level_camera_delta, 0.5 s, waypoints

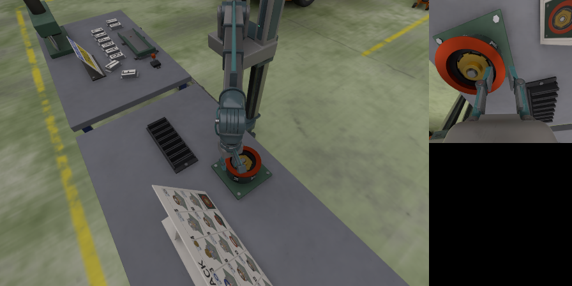R 41 638 368, 0 100 -1, -94 0 -35, 30. Base. Camera 735, -2 81 59, 100 2 0

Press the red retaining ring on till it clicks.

R500476500 B500500500
